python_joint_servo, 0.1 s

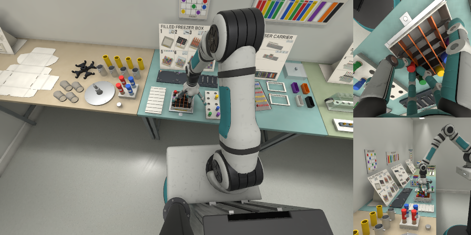R joints -8 40 110 1 32 17, 542 73 62, -3 1 -100, 98 -17 -3, 21, tips 0 -19 146, 102 -33 138, 11 14 147, -11 15 147, -102 -34 138. Torso joints 779. Base. Camera 6 184 855, 45 -2 -89, -5 -100 0
arm.servo_j([-0.143, 0.690, 1.923, 0.022, 0.554, 0.297])
arm.gripper.move(0.021)
arm.move_thumb(0.000, -0.019, 0.146)
arm.move_index(0.102, -0.033, 0.138)
arm.move_middle(0.011, 0.014, 0.147)
arm.move_ring(-0.011, 0.015, 0.147)
arm.move_little(-0.102, -0.034, 0.138)
torso.move(0.779)
base.move(0.000, 0.000, 0.000)

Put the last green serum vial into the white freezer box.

arm.servo_j([-0.143, 0.690, 1.923, 0.022, 0.555, 0.297])
arm.gripper.move(0.022)
arm.move_index(0.110, -0.036, 0.131)
arm.move_middle(0.011, 0.015, 0.147)
arm.move_little(-0.110, -0.036, 0.131)
